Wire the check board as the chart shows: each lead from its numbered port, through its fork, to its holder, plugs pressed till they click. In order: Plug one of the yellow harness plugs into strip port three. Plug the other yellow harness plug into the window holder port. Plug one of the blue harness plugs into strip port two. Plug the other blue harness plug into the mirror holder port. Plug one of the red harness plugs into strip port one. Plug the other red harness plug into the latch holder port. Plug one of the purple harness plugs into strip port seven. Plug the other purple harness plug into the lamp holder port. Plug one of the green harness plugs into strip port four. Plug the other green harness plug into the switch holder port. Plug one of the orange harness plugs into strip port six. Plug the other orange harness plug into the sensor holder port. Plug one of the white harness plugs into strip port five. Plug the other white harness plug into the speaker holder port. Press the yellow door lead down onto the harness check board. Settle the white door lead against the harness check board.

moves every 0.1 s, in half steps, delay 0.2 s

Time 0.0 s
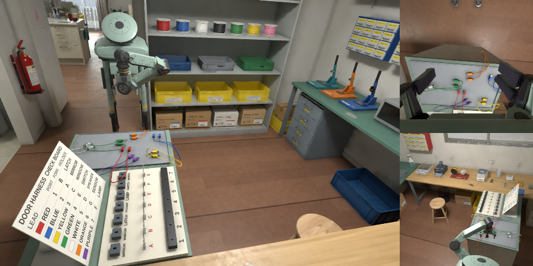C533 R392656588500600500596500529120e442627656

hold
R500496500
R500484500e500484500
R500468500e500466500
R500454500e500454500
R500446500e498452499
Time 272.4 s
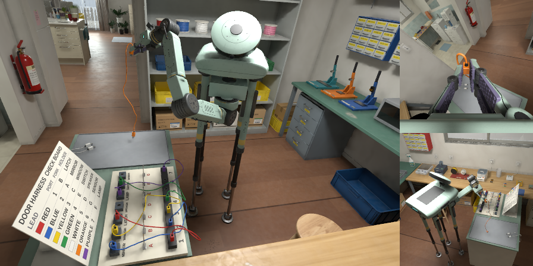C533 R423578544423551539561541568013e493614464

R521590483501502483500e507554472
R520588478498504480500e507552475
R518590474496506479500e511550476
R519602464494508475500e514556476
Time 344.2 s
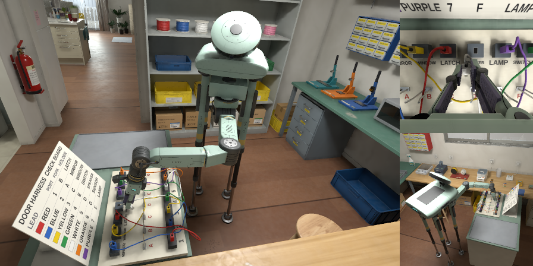C533 R440699408462592493481500598017e552653438

R471482510494512559500
R464492507497512546500
R463498504500510533500
R477500500
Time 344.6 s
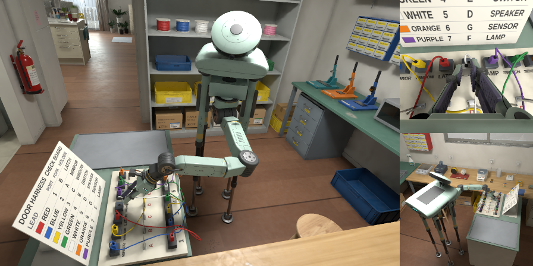C533 R436694410426567492488499599017e566671443

R493500499501502506500
hold
hold
hold
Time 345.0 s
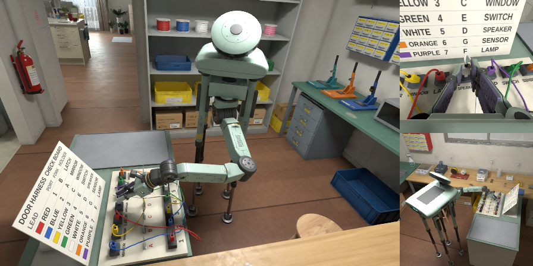C533 R432694410419559495492497600017e565675444

hold
R499506502499494507500
R498512503497490513500
R499516504497492513500
R499516502498496509500
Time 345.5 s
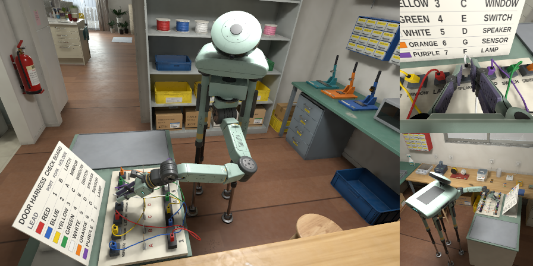C533 R432695411417556493489497599017e567678445

R500518500499498504500
R500520500
R500514500
hold
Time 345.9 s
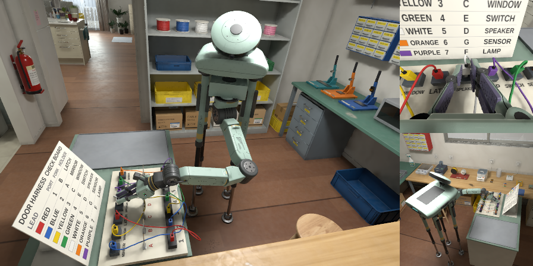C533 R432698411415551489486498599017e568683447

hold
R500516500
R500522500
R497530500
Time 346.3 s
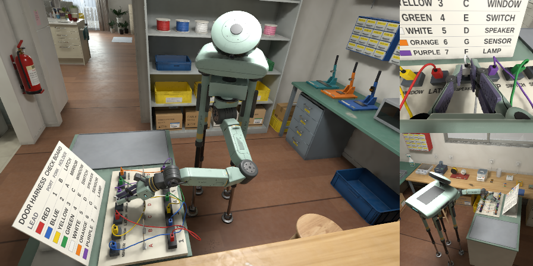C533 R432699411414550489486498599017e568683448

R497534500
R497536500
hold
hold
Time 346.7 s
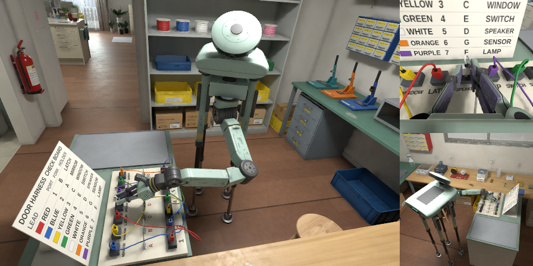C533 R432700411413549489486498599017e569685448

hold
hold
R497508500
R499504502501500496510
R499502502
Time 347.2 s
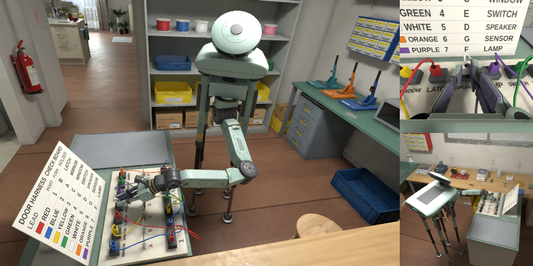C533 R432701411414549489486498599017e568685448

hold
hold
hold
hold
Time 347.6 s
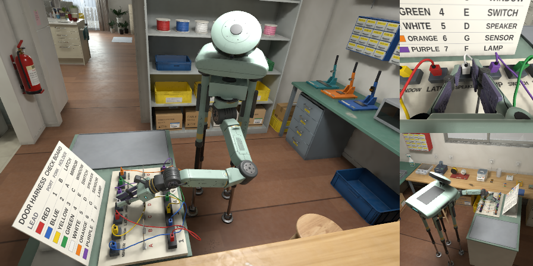C533 R432701411415551489486498599027e568684448

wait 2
R510494497
R520486498
R526482490
R526482483
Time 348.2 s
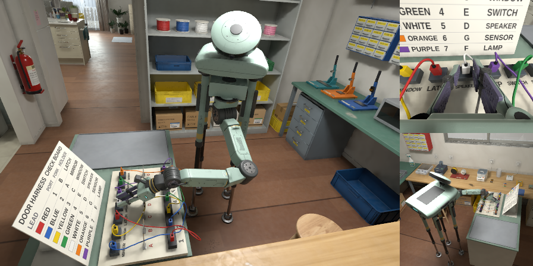C533 R434700411415551489486498599027e570683448

R524480476500500497500
R521474473502500491500
R521454483505504478500
R521436496505508465494
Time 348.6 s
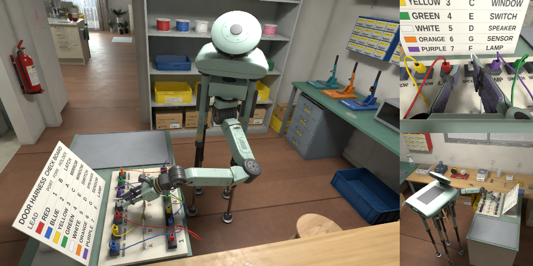C533 R439696406416553489486498599027e572680447

R517444508501524460500
R510464513499540459490
R506486515498550460500
R505492517496554463494
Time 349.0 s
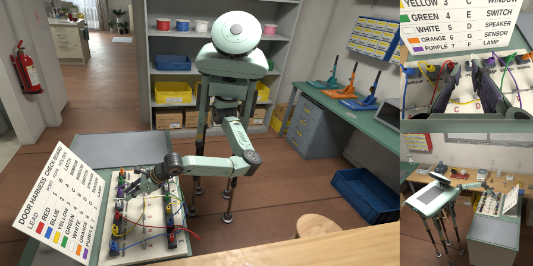C533 R442685407432573502501499600017e565661441

R506496515492554468500
R506496515489554469494
R506498512485554468500
R506498512481554469492
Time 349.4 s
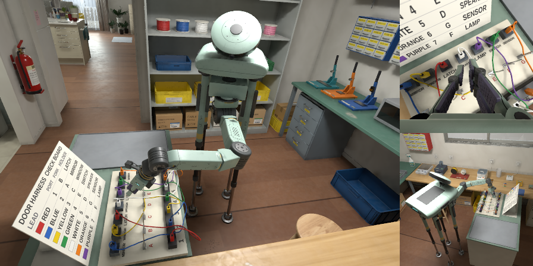C533 R444684410457588519539499592008e549649438

R506498512478554473500
R506502512477554474500
R503508512475556477500
R500516513476556481500
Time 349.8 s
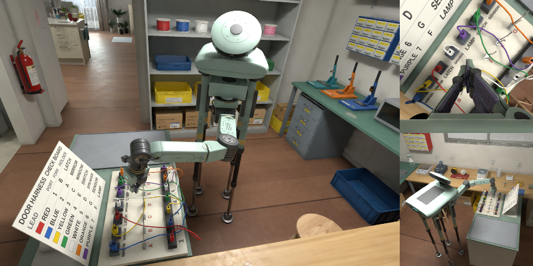C533 R445683413483597517572500570000e536641439

R498522512478554485500
R498526512480550489500
R498522509485540493500
R498514506490526497500
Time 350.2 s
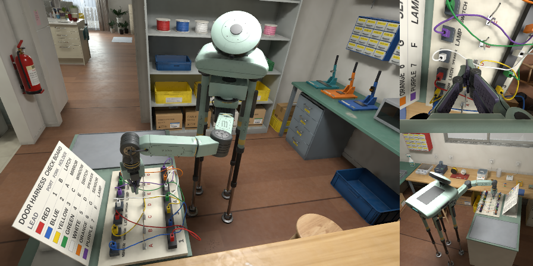C533 R445687415498600505593500536000e531638440

hold
hold
R501500498500500500500
hold
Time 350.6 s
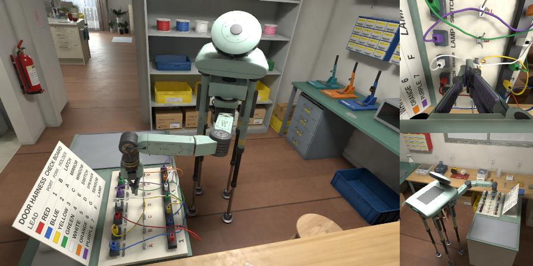C533 R445689416500600500597500525000e531638440

R500502500
hold
hold
R513500493500500500510
R528502484500502500515
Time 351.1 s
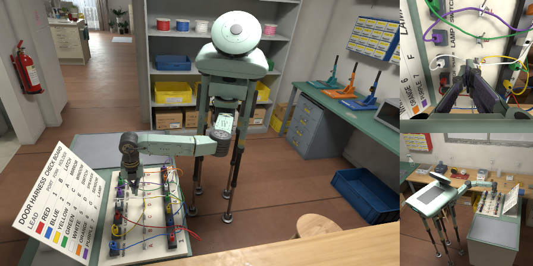C533 R445690416500600500597500525000e531638440

R541502474500504500500
R549504470500504500515
R545504472
R535504479500502500500
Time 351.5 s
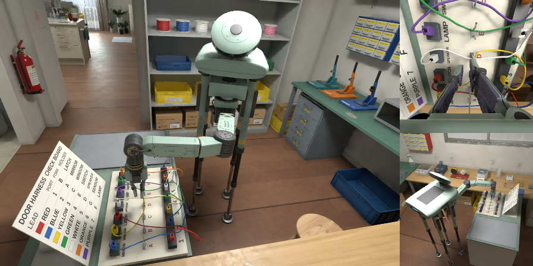C533 R452690411500600500597500523020e538639439

R519502489
R508500496
hold
hold
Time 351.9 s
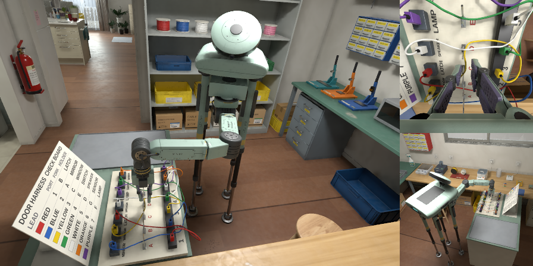C533 R457691409500600500598500522020e542639439

R500510500
R500520500
R500528500
R501530498
R503530500
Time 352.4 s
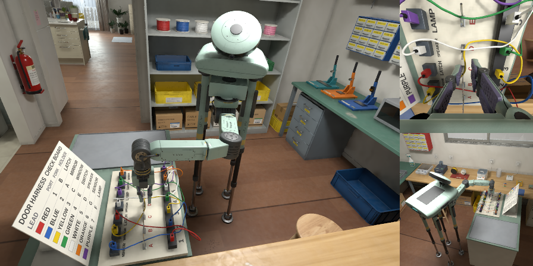C533 R457693408500600500598500522020e542640438

R502524501
R500514500
hold
R500500500
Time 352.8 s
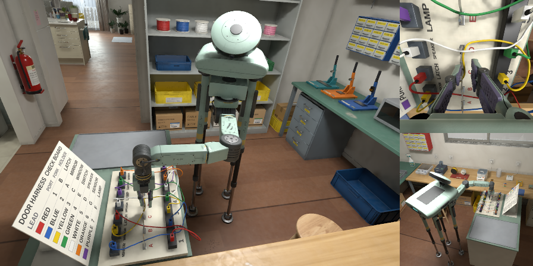C533 R458699408500600500598500522020e543643438

R499500502500500500480
hold
R500500500
hold
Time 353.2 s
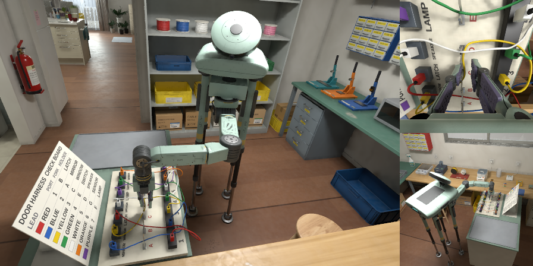C533 R457699408500600500598500522016e543643438

hold
hold
hold
hold
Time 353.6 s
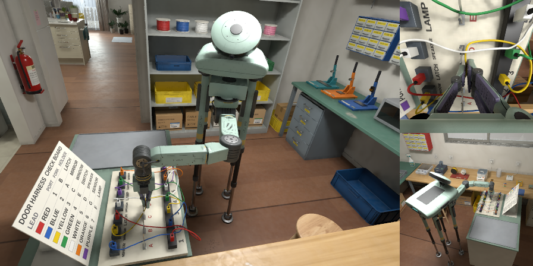C533 R458699408500600500598500522003e543643438

hold
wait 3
R509504502500510500500
R516508502500520500500e514512498
R519512502500532500500
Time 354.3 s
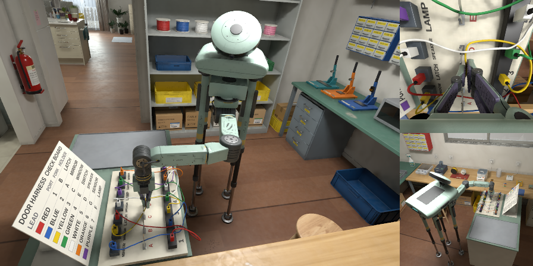C533 R458699409500600500598500519003e543643438

R518514504500542500500
R516512502500552500500
R514510501500562500500
R513508500500562500500
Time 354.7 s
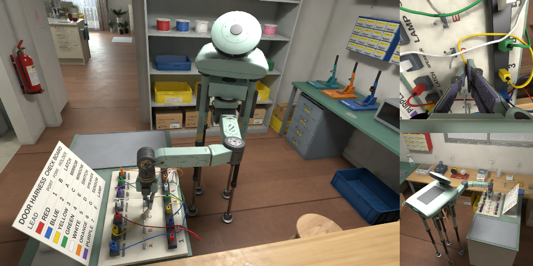C533 R462702409500600499599500490003e547645438

R510508500500554500500
R509508502500542500500
R506504502500528500500
R503502500500516500500
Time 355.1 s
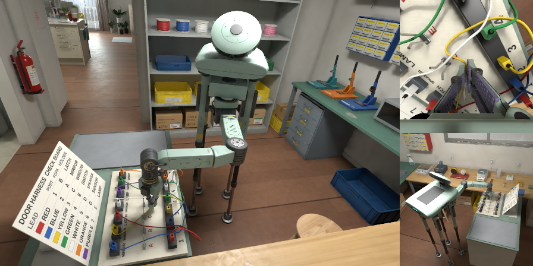C533 R464703409500600499588500453003e550646438

hold
hold
hold
R504508501500490500500
R506518502500480500500
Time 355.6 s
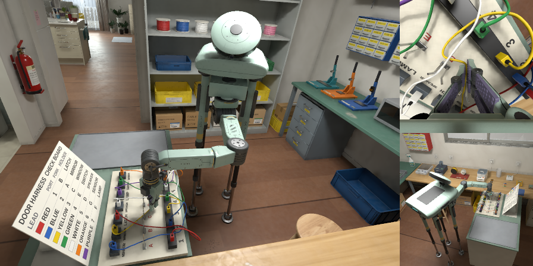C533 R464704409500600500584500446003e550646438

R506524502500476500500
R506522502500478500500
R504514501500486500500
hold
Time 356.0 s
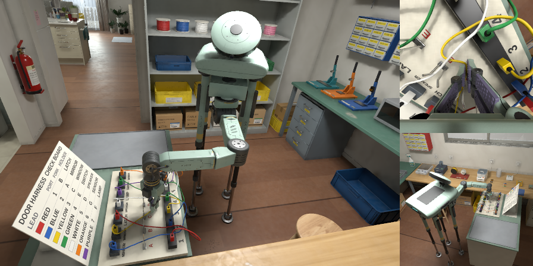C533 R465707410500600500591500458003e552648438

hold
hold
R500500500500494500510
R497498500500484500512
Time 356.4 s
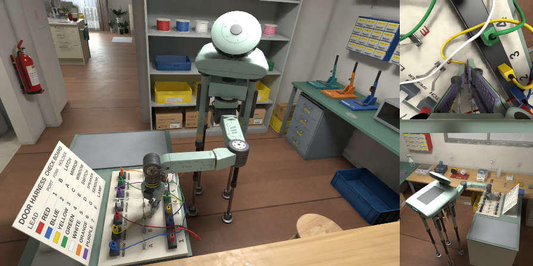C533 R466709410500600500593500462003e552649438

R496498499500472500500
R493498499500464500518
R493500499500460500500
R493500499500460500510
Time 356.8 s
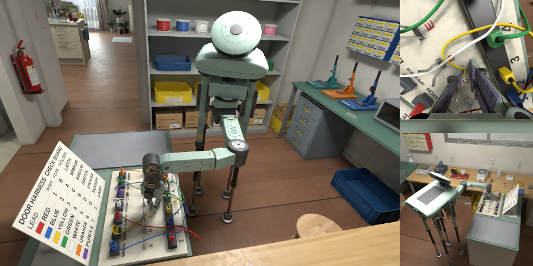C533 R465708409500600500598500479020e551648438

R496500499500468500500
R498500499500478500516
R498500499500488500500
hold
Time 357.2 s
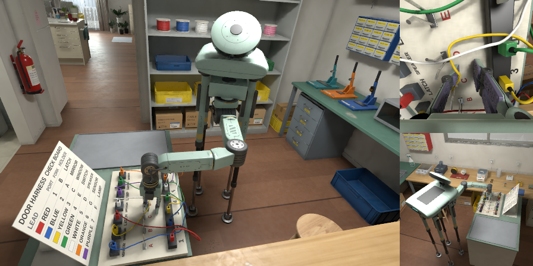C533 R464708409500600500600500503034e550648438

hold
hold
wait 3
R498486499500492500500
R497472498500486500497
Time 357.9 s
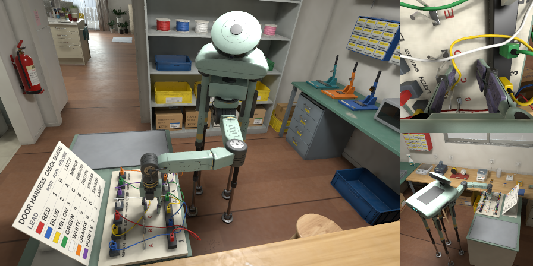C533 R464708409500600500600500505045e550648438

R497452498500488500500
R500438500501492498491e496474502
R498428506500494500500e496470502
R494434513500492500476e493468502
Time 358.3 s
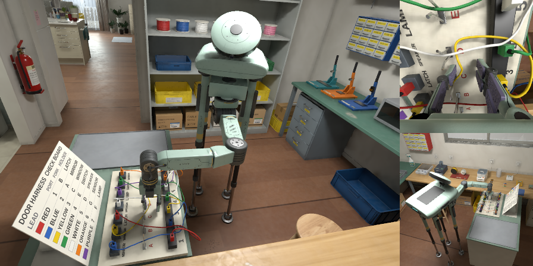C533 R464701409500600500599500512040e549644438

R490458525500492500500e492478501
R485484539501492498468e494496501
R485500542500492500500e496502499
R487502536500492500500e497498500
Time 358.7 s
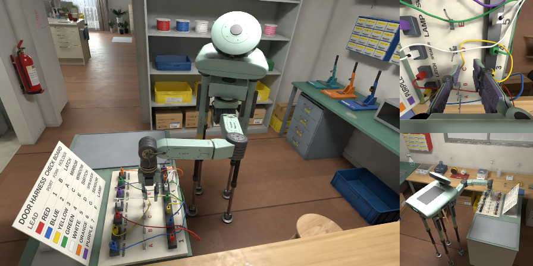C533 R462690413500600500598500517021e548640438

R494502521
hold
hold
hold
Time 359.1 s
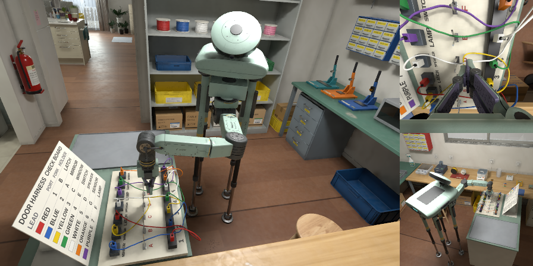C533 R460690419500600499598500522000e547639438

R502516501
R503532502
R504544501
R504546501
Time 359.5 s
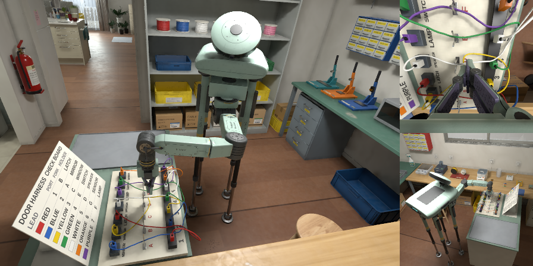C533 R460692419500600500598500522000e548641438

R502546501
R500544500
R500540500
R500534500
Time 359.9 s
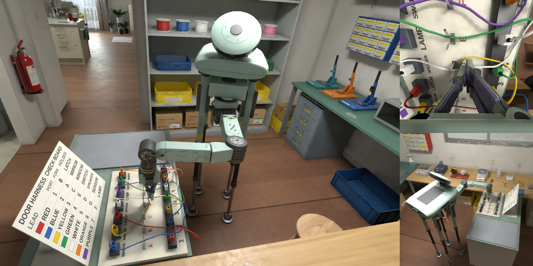C533 R461702419500600500598500522000e549646438

R500520500
hold
R500500500
hold
